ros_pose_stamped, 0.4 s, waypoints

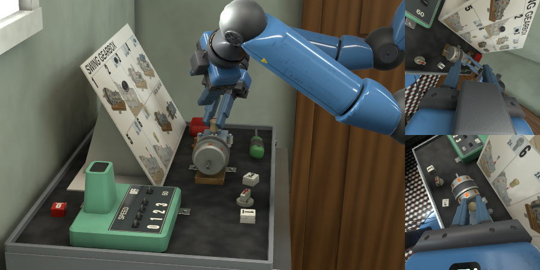R 652 -39 109, 18 64 -75, 96 -27 0, 19. L 648 130 238, 40 -63 -67, 36 -57 74, 52. Base. Camera 428 1333 596, 17 -92 -35, -98 -18 2
right_pose: {position: {x: 0.6519, y: -0.0389, z: 0.1094}, orientation: {x: -0.744, y: -0.568, z: -0.282, w: 0.213}}
right_gripper: {position: 0.0195}
left_pose: {position: {x: 0.6478, y: 0.1297, z: 0.2382}, orientation: {x: 0.877, y: 0.255, z: 0.115, w: 0.390}}
left_gripper: {position: 0.0520}
base: {forward: 0.0000, left: 0.0000, turn_left: 0.000}

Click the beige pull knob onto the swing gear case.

right_pose: {position: {x: 0.6520, y: -0.0390, z: 0.0991}, orientation: {x: -0.744, y: -0.568, z: -0.281, w: 0.214}}
right_gripper: {position: 0.0000}
left_pose: {position: {x: 0.6477, y: 0.1297, z: 0.2383}, orientation: {x: 0.877, y: 0.255, z: 0.115, w: 0.390}}
base: {forward: -0.0001, left: 0.0001, turn_left: 0.000}
